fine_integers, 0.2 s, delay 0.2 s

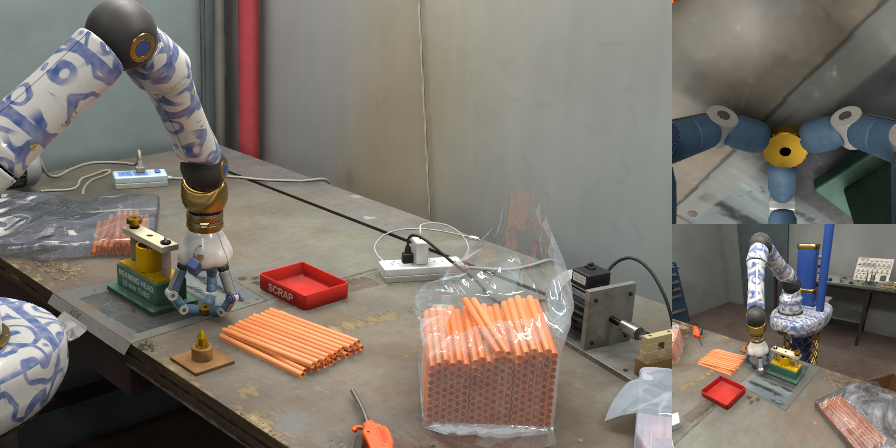R 518 88 2, 0 0 -100, -27 96 0, 20, tips 0 -18 131, 15 10 132, -16 8 131. Base. Camera -387 -1312 718, 61 72 -32, 77 -64 2
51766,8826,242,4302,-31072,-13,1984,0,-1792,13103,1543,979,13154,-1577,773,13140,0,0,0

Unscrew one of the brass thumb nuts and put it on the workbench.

51771,8800,242,4311,-31077,-3,2574,0,-2160,13151,1843,1128,13206,-1877,912,13215,-1,-2,0
